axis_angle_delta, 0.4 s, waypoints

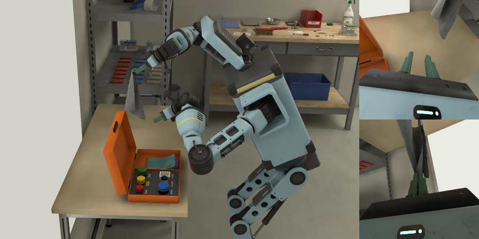R 621 -92 326, 77 -13 -62, 16 99 -1, 2. L 509 72 147, 68 -41 -61, -53 -85 -2, 31. Base. Camera 379 2057 1052, 1 -91 -41, -100 -3 3

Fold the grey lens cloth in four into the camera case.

right position: 0.0 0.0 -0.1; gripper: 0.2
left position: 2.9 -3.9 -0.3; rotation: -0.27 -0.49 0.83 4.4; gripper: 2.8
base: 0.0 0.0 0.0
